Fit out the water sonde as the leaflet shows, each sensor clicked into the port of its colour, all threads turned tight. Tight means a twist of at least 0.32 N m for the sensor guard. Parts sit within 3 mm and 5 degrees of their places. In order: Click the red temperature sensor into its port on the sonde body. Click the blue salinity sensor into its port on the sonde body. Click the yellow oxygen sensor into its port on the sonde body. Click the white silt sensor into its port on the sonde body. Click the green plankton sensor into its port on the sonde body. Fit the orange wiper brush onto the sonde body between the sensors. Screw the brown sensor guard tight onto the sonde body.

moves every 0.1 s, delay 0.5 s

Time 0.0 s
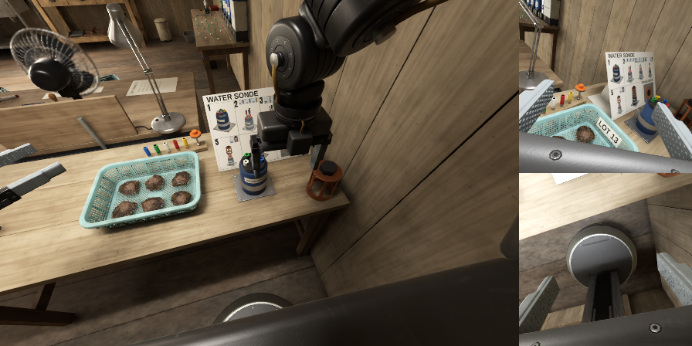C550 R516574313500600500598500519110e573473301 L394568317549511587587496452110e362606217 E489550

hold
R501499500501499499500
R502494501505498496500
R504488502511495491500e475481472
R506483502515494487500e465475458
R506482502515494486500e465477457
R504486501511497490500e476486470
R503494502e489494486
R503499502501500499500
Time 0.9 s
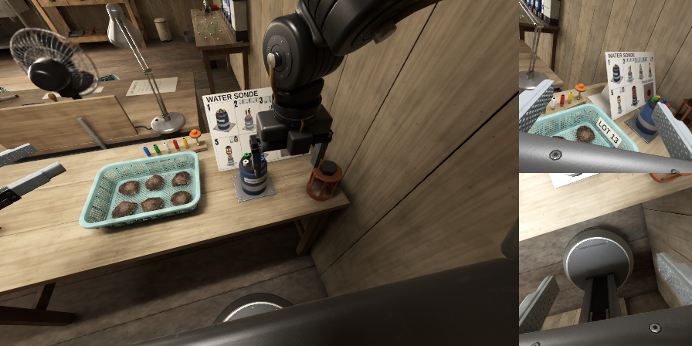C550 R517572313506600507597493522110e568470296 L394568317549511587587496452110e361606216 E489550

hold
hold
hold
hold
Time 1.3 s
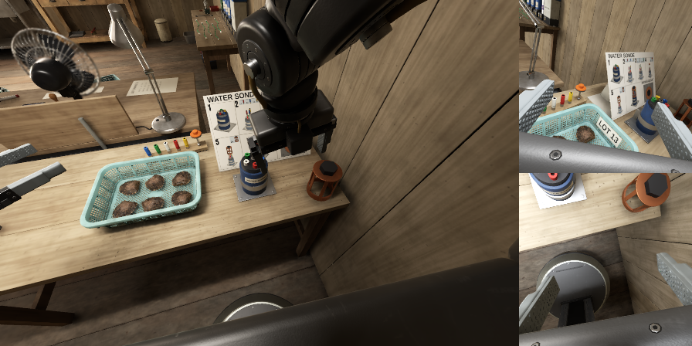C550 R519566314519595524594475524110e559463284 L394568317549511587587496452110e362607217 E489550

B500500499
B500500492
R500500500 B500500480
B500500465
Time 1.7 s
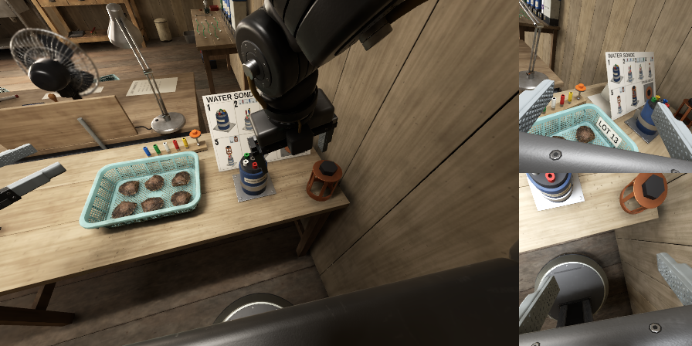C550 R519566314519595524594475524110e558463283 L394568317549511587587496452110e362607217 E489550

L502499501 B500500451
B500500441
R502500500 L502500501 B500500434
R502500500 L501500501 B500500430
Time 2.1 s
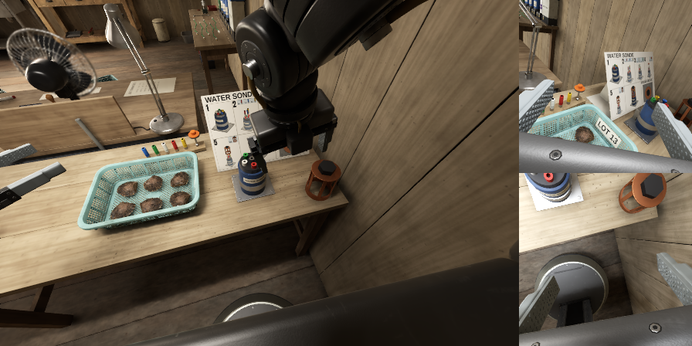C550 R519566314519595523594475524110e558463283 L394568317549511587587496452110e362607217 E489550

L501500500 B500500429
B500500431
B500500435
B500500443
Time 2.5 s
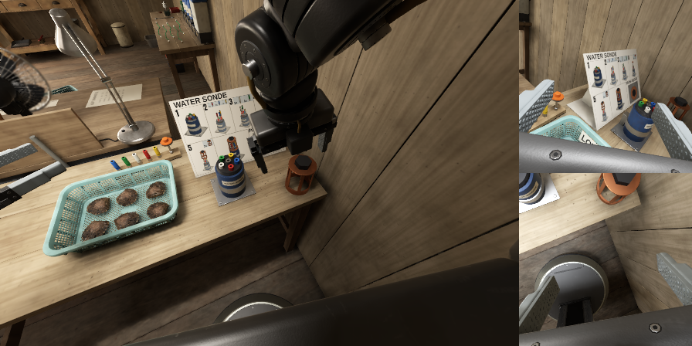C550 R519567314519595523594475524110e556463285 L394568318549511587587496452110e362606213 E489550

B500500453
B500500467
R499500499 L499500499 B500500482
hold
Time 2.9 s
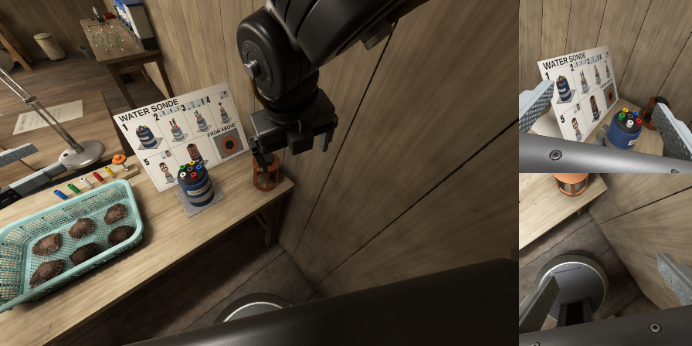C550 R519567314519595523594475524110e558463283 L394568318549511587587496452110e362606217 E489550

R498500499 L498500498
hold
hold
hold
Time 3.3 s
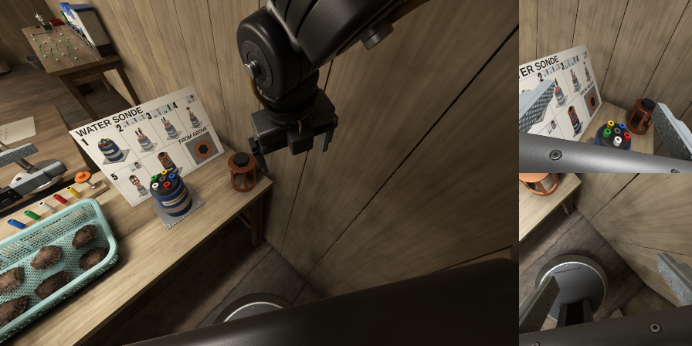C550 R519567314519595523594476524110e558463283 L394568318549511587587496452110e361606217 E489550

hold
E513498
E540493
E574486
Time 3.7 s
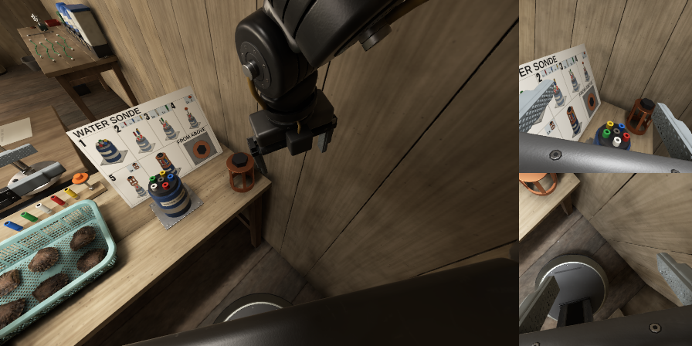C550 R519567314519595523594475524110e558463283 L394568317549511587587496452110e362606217 E489550

E605480
E625477
E630476
E620478
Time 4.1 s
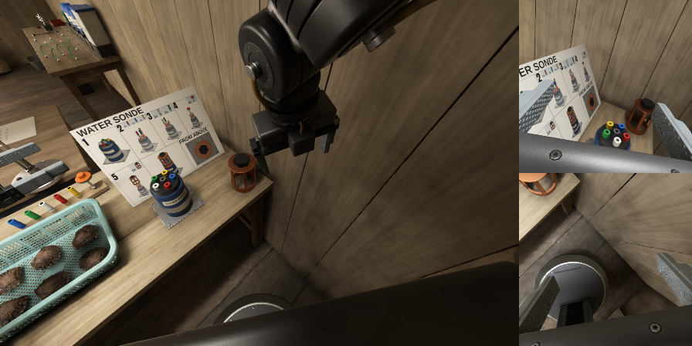C549 R527567312521595522596475516110e563463278 L402568327556511582582496444110e361607230 E495549

E595483
E559489
hold
hold
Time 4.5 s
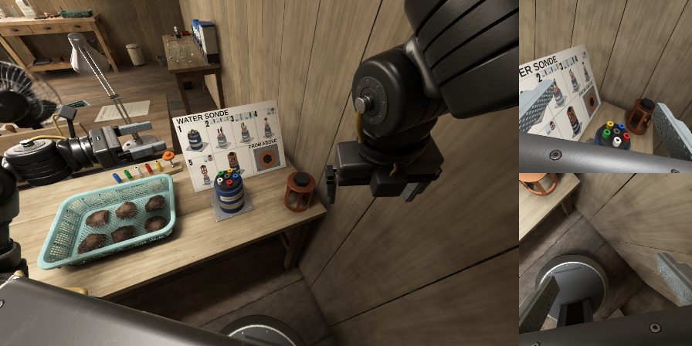C545 R561569292528595510593475472110e578465245 L456570360587511549549496413110e376609291 E521544

hold
hold
hold
hold
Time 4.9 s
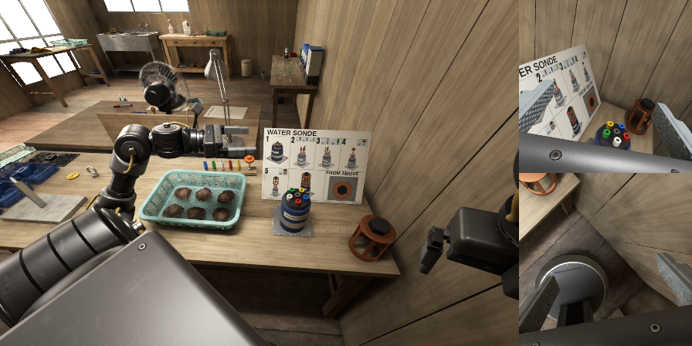C541 R578570269530595500579475444110e580467219 L501572367598511518519496402110e403610327 E539541

L500501511498498502460
L500503523496495503460
L502506535494491506460
L505508542492488508460
L506509543491487509460
L505511541491486509463
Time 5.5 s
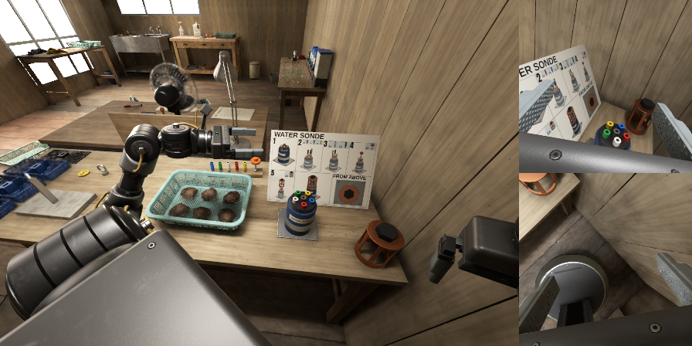C541 R579570268530595500578475443110e580467218 L502572369598512518519495402108e404609329 E540541

L504512538491485509500
L502512536490485509500
L500512534490485510500e513475522
L499513532490486510500e516477521
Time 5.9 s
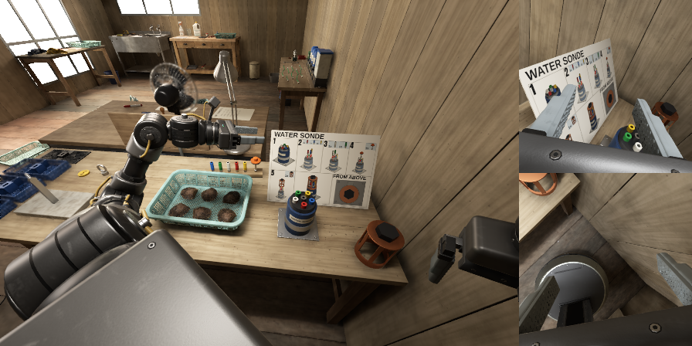C541 R579570268530595500578475443110e580467218 L504575387591526532536487408043e404600337 E540541

L499513530491486509500e513474519
L497514529491486509500e512470518
L495516529490485510500e512471517
L493517527490485510500e516474516
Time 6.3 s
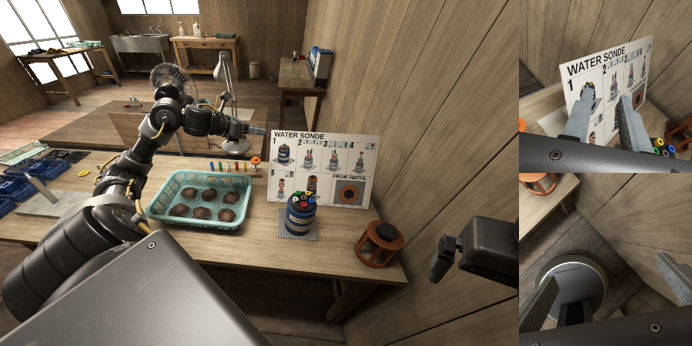C541 R579570268530595500578475443110e580467218 L505581401579543544556481419027e408589346 E540541

L492517525491486509500e517478514
L490519524490486509500e518480513
L486521523490486510500e519481512
L484521521491486510500e520482511
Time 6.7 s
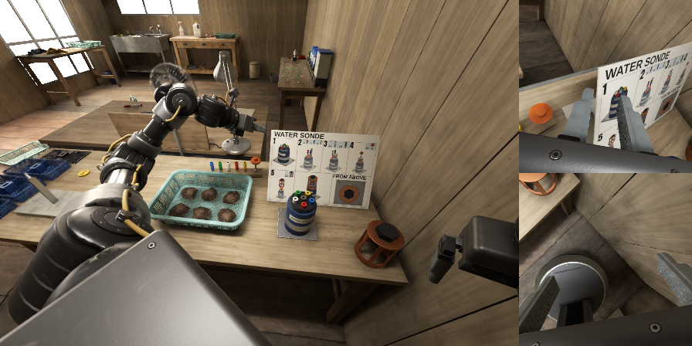C541 R579570268530595500578475443110e580467218 L504587414562559552574479436027e414578354 E540541

L482523517491486509500e517483509
L479524515490486509500e516483508
L475526512490486509500e513486506
L473528509491486510500e512488505
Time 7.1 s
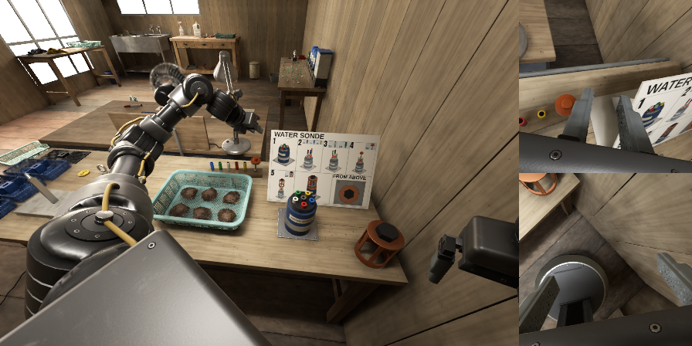C541 R579570268530595500578475443110e580467218 L499594423545572553586481452027e421569359 E540541

L471533505491486510500e510489504
L469536502491487509500e507489503
L471541498493489507500e501493501
L476544496495492505500e499499500
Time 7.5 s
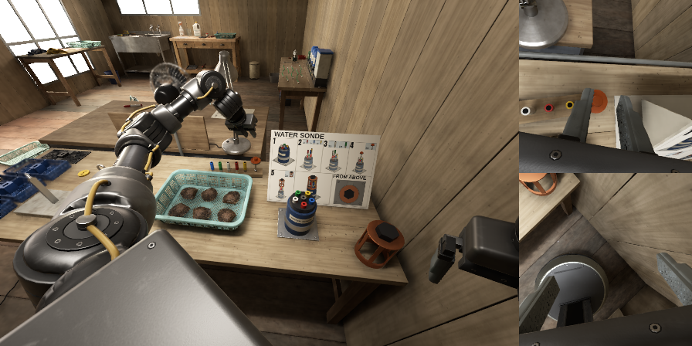C541 R579570268530595500578475443110e580467218 L491604430525584549595488473027e427563363 E540541

L486538497e497504499
L495527499499499501500e499508499
L499514499
hold
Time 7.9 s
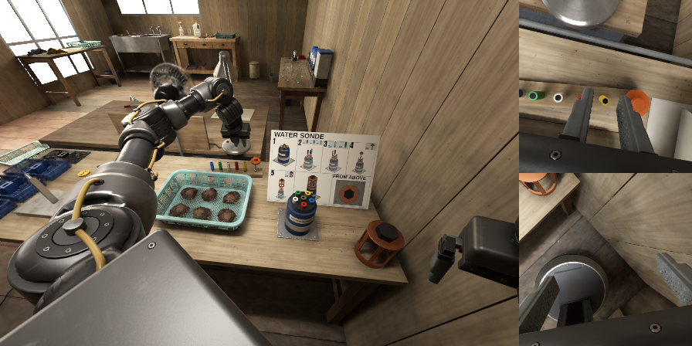C541 R579570268530595500578475443110e579467218 L479619431505591541600498492027e430559364 E540541

hold
hold
hold
L501500500
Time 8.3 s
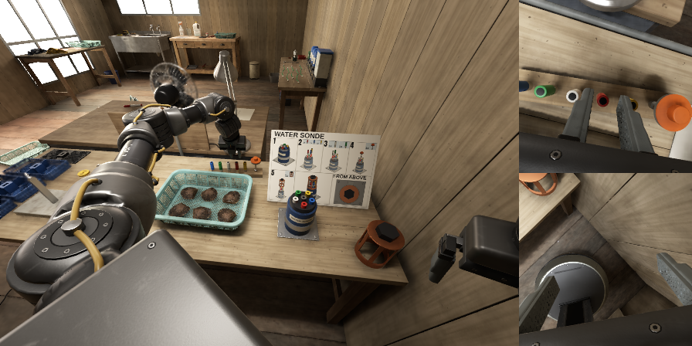C541 R579570268530595500578475443110e580467218 L475632430502592539600500495027e429561363 E540541

hold
L501499500
hold
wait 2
L500507500
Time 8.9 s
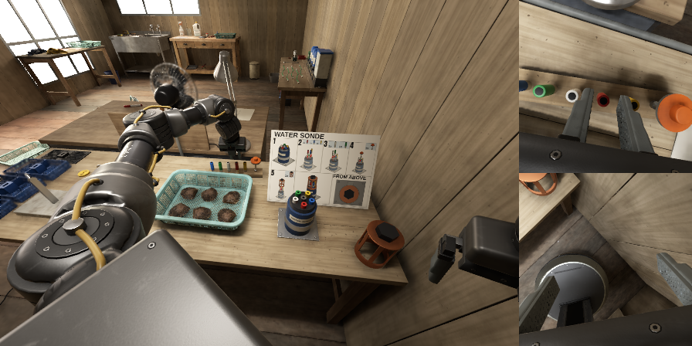C541 R579570268530595500578475443110e580467218 L475632430502592539600500495027e429561363 E540541

L500515500
L500521499
L500522500
L500520500
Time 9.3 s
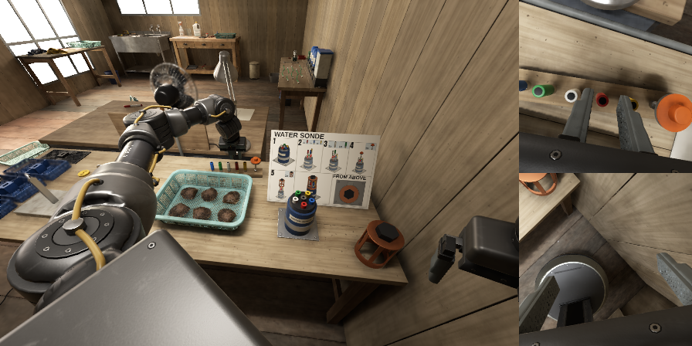C541 R579570268530595500578475443110e580467218 L475631430502592539600500495027e429561363 E540541

L500516500500500500497
L500510499
L500504499
hold
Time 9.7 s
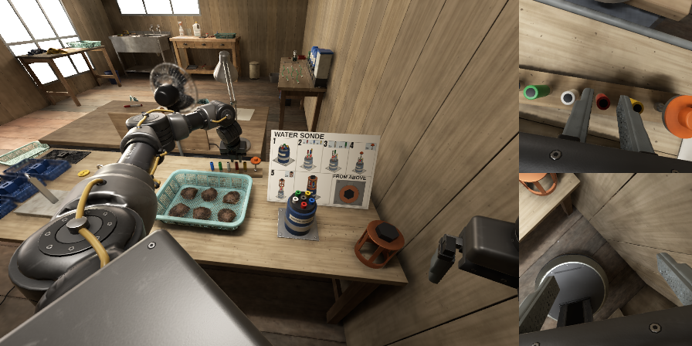C541 R579570268530595500578475443110e580467218 L475639430502592539600500495027e430565363 E540541

L500500500
L500500500500500500476
hold
hold
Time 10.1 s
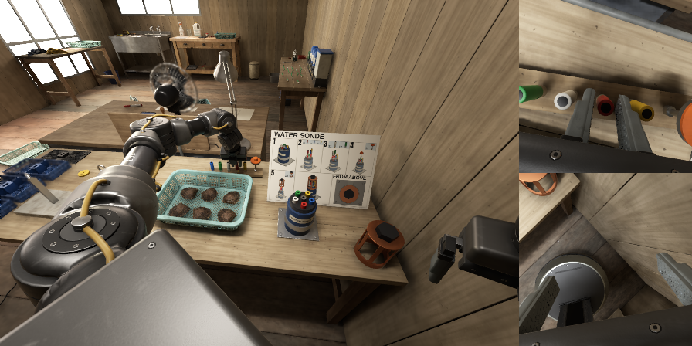C541 R579570268530595500578475443110e580467218 L475644430502592539600500495024e430567363 E540541

hold
hold
hold
L500491500
